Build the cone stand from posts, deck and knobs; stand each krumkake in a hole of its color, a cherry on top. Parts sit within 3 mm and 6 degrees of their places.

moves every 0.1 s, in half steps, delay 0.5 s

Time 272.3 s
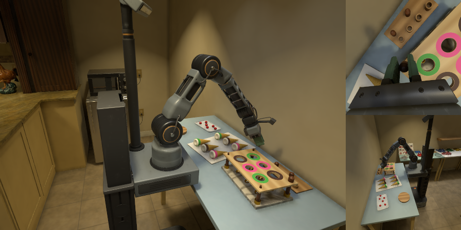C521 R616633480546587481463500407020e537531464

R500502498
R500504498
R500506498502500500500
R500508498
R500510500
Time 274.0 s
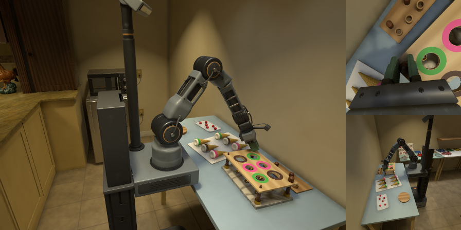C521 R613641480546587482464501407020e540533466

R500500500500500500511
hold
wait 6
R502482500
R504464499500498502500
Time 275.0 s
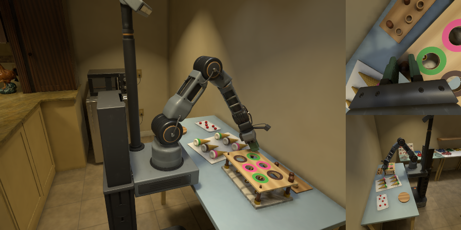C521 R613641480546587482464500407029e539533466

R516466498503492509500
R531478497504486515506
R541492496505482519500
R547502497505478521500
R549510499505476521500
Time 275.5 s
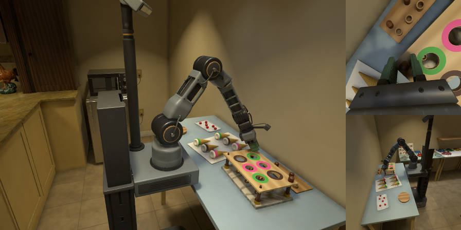C521 R613640480546587482464500407031e539533466

R549516499505474523500
R547522497503474523500
R549526495503476523500
R549532495500476524500
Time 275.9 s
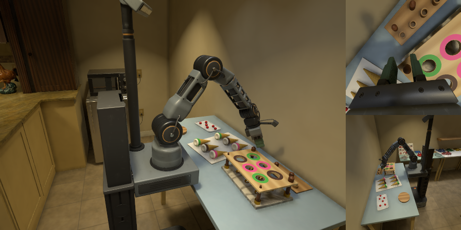C521 R619635480539592489473500404031e540533463

R547540495498476524500
R545552495499478520500
R541558494499482518500
R527552496498488512500
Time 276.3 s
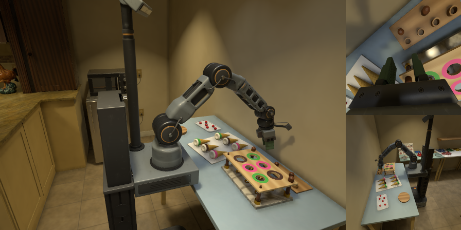C521 R630638480524597498491500400037e551541462

R512542498499494504500
R504522501
R502506500
hold
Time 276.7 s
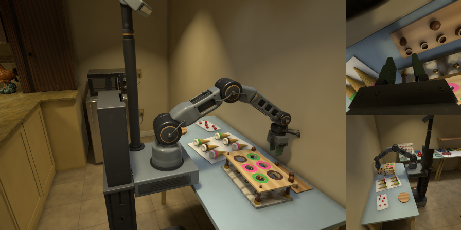C521 R640647479506600500509500400037e564558462

hold
R502522502500498500500
R502544502500498500493
R502544502
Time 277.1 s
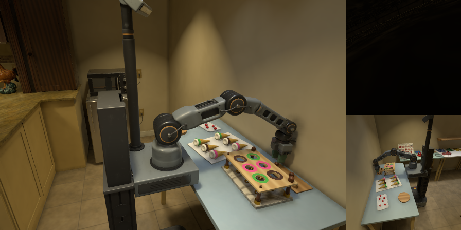C521 R644656478500600500515500401037e569570462

R500530500
R500516500
R500506500
hold
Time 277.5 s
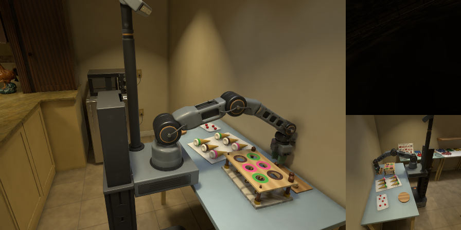C521 R644660478500600500516500401037e569572462

R500500500500500500469
hold
hold
hold
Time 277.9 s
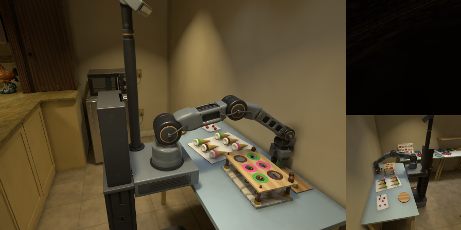C521 R644665479500600500516500401030e571576463

hold
hold
R498474500
R494448499
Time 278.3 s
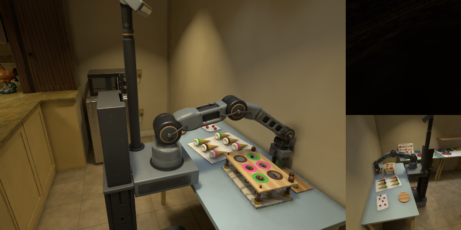C521 R644665479500600500516500401021e571576463

R478424499
R460414496500498500500
R442414495500496500500
R426426493500494502500
R414438493500494502500
R408446492500494502500
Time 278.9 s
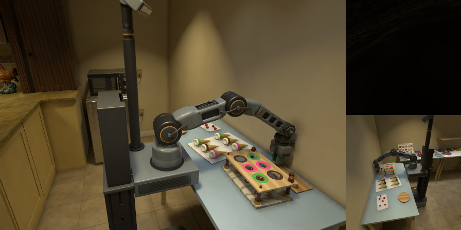C521 R643658478500600500516500401021e570572462

R402456491500492502500
R400466491500492502500
R398474490500492502500
R396480490500492502500
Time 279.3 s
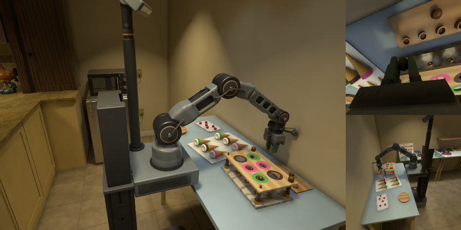C521 R630640477501600500519500402021e559551461

R394490490500492502500
R394502490500492500500
R402520491500494500500
R414536491500494502500
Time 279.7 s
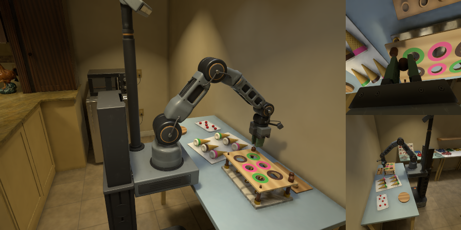C521 R608631475500600500524500403021e543534458

R444542495
R474538498
R490524498
hold
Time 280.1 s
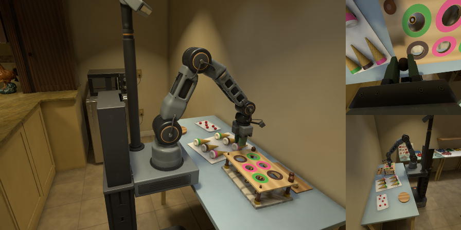C521 R585630472501600500530500404021e526524455

hold
hold
hold
hold
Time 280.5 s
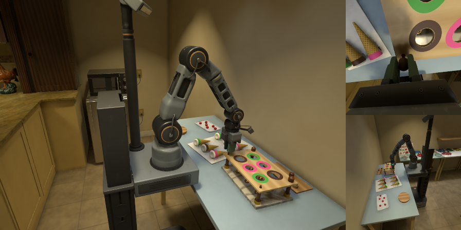C521 R575638471500600500532500405021e523523455

R502502500500498500500
R502504500
R502506500
R502508500
R500510500
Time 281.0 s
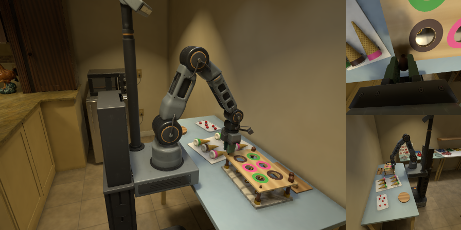C521 R574639471500600500532500405021e523523456

R500510500
R500508500
R500508500
R500510500
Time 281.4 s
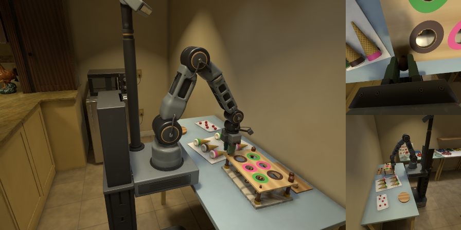C521 R575640471500600500532500405021e524523456

R500510500
R500506500
hold
R500502500
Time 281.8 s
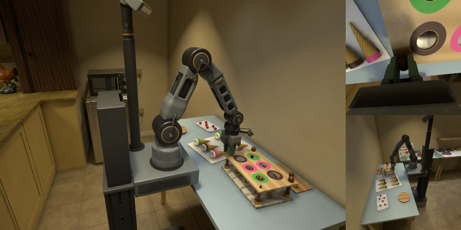C521 R575642471500600500532500405021e526524456

hold
hold
R500502500500500500511
hold
hold
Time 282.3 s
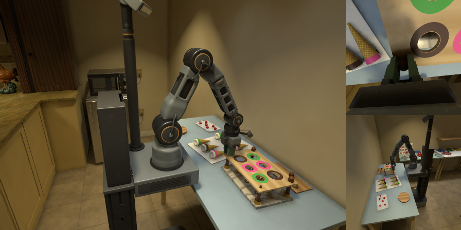C521 R575643471500600500532500405021e527525457

hold
hold
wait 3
R502476498
R509452497500502498500
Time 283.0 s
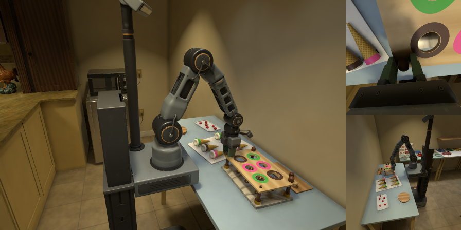C521 R575644471500600500532500405032e528525457

R536450491501510496500
R567460486501518496500
R594476482501522494500
R604490480501526492500
R607502478501528492500
R609512478501528492500
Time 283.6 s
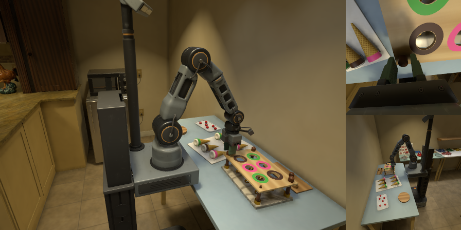C521 R576638471501600500532500405032e524523455

R609518478500528490500
R609520478500526490500
R606524480500526490500
R604530480500528490500
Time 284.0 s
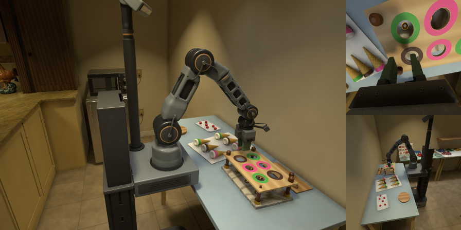C521 R594632468505600501516500401032e530526454

R604536480499526492500
R602542479497526491500
R592548480497524491500
R579552484499520492500
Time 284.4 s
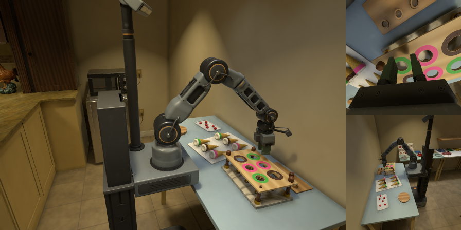C521 R618636463511599499495500400032e546535454

R554550490499514494500
R529542496
R510524500498502498500
R502508500
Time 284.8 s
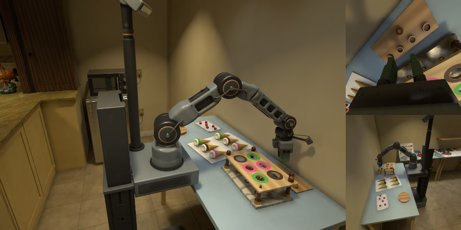C521 R641643458516599495475500403032e560551453

hold
hold
R502524500
R502548502502500498500
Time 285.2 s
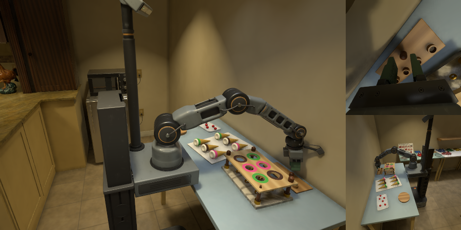C521 R654654456519598493464500407032e569566453

R502550502
R500536500
R500518500
hold
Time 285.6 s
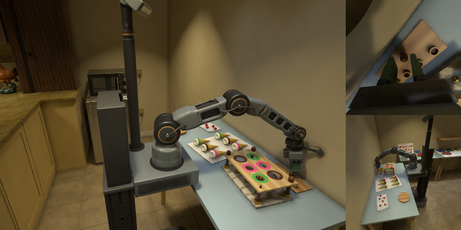C521 R654655456519598492464500407032e569567453

hold
R498500500500500500468
hold
hold
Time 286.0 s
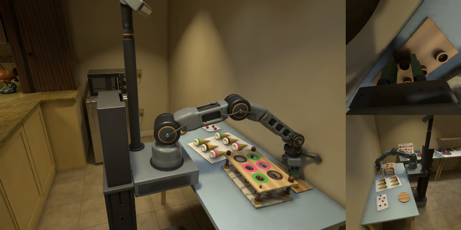C521 R654664456520598493464501407032e571573453

hold
hold
hold
hold
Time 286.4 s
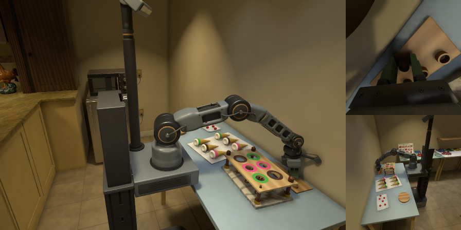C521 R654665456520598493464501407032e571573453

hold
R500474498
R495446495
R480424485
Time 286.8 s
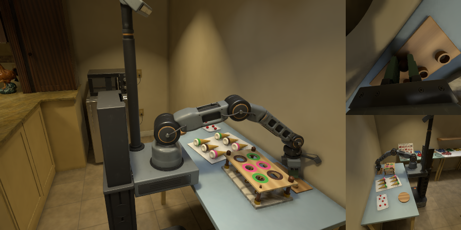C521 R654665456520598493464501407020e571573453

R464416474
R447422462
R435434451500500502500
R426446444
R422456441
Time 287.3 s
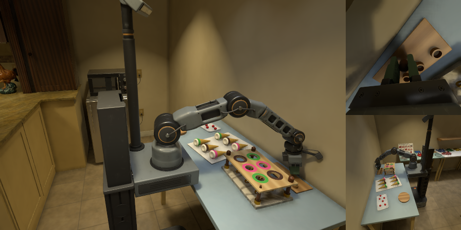C521 R653657455520598493464501407020e570569453

R418466439
R416472439
R415480436
R413486436
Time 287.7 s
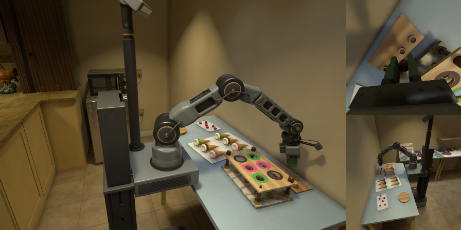C521 R641641446520598493464501407020e560550449

R413494434498500502500
R415500434
R418510439
R424518444
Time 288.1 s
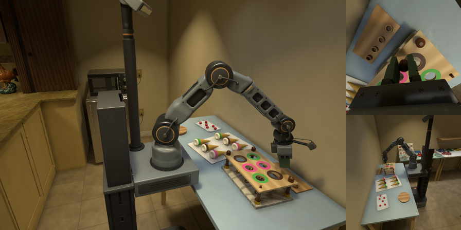C521 R623633433520598493464501407020e546536443

R446526459
R469530475
R487522490
R496508497
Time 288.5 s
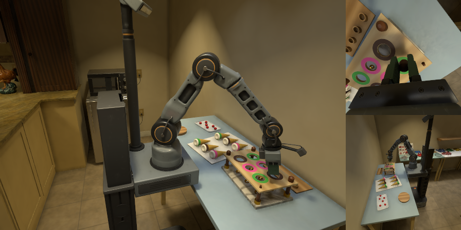C521 R604632418520598492464500407020e534528438

R498500500
hold
hold
R500502500
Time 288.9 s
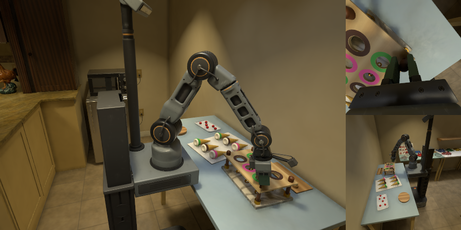C521 R594638411520598492464500407020e530526435

R500506502
R502508502
R502508500
R500508500
R500510500
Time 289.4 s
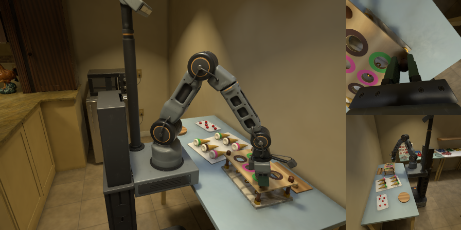C521 R593638411520598492464500407020e530526435

R500510500
R500510500
R500510500
R500508500
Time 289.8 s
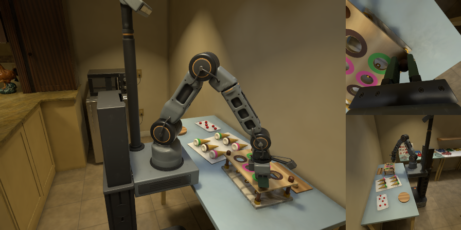C521 R594640411520598492464500407020e531527434

R500504500
hold
hold
R500502500502500500511
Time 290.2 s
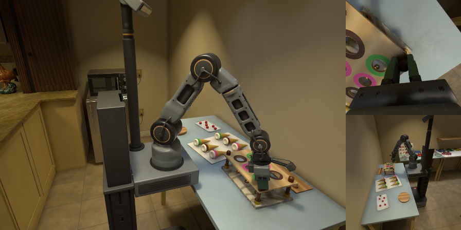C521 R594642411520598492464500407020e533528434

hold
R500502500500500500500
hold
hold
hold
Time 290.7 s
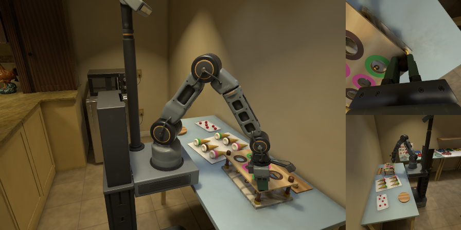C521 R594643411520598492464500407020e533528433

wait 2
R500478502
R501458508500498500534
R504456537498492498500
R508462566498486498500
R509468588498480498500
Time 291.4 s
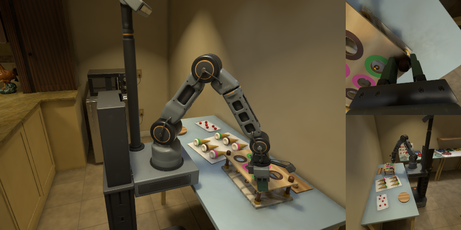C521 R594643411520598493464500407031e533528433

R505474600501476496500
R500480605501474494500
R498482607499474494500
R491484608501474496500
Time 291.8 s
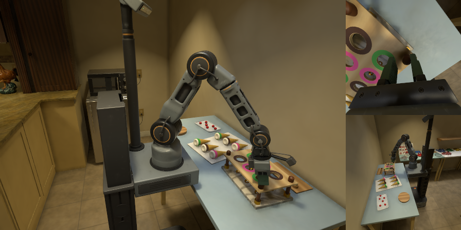C521 R594636414521598493466500406031e529525436

R486486607501474496500
R480486606501472494500
R473488607501472494500
R468490604503472494500
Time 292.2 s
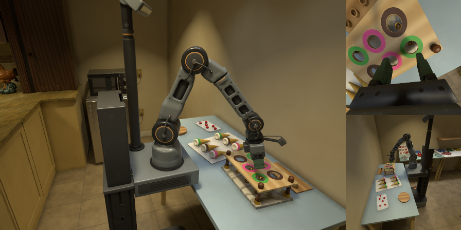C521 R595630435525597496483500401060e522522444

R462492601503472494500
R455492598503472494500
R447494597503470496500
R441494594503470496500
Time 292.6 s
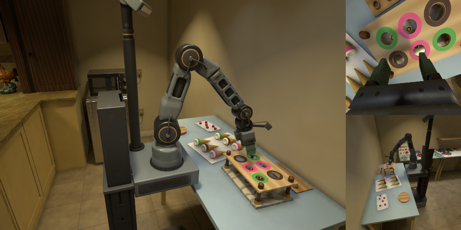C521 R592627459529596500503499400065e516520450

R436496589503472494500
R430496584503472494500
R425498581505472497500
R421498577505472497500
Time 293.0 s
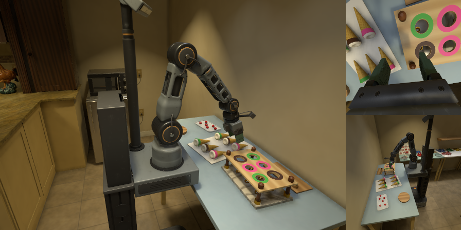C521 R583624481532594508524500403065e510519453

R416500572505472497500
R411500567505474497500
R409502565505474497500
R408504561504474499500
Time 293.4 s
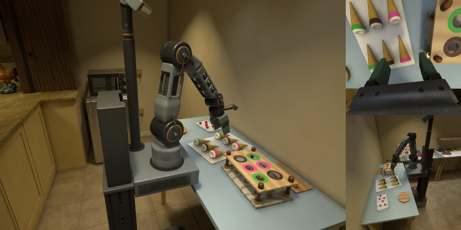C521 R569623501533593516545499411065e505518454

R404504556502476498500
R401504552502476498500
R399506549504476499500
R400508545504478499500
